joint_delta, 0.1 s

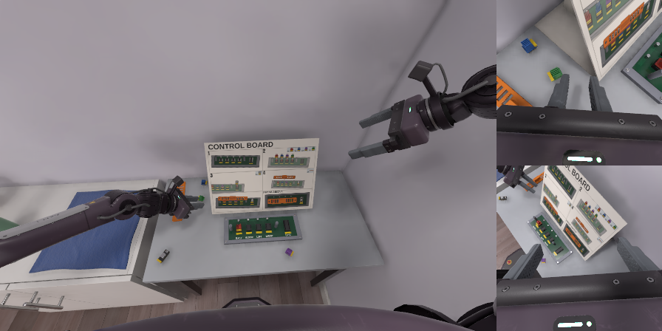R joints 152 -1 130 116 74 24 -57, 466 -297 431, 39 52 -76, 83 -56 4, 110. L joints 50 59 -87 95 -22 -3 -120, 515 169 75, 41 -52 -75, -78 -62 1, 29. Torso joints 840. Base. Camera 131 -3 747, 64 -4 -77, -6 -100 0

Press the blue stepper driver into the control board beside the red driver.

R500500500500500500500500 L500431526418513446566500 B500500500
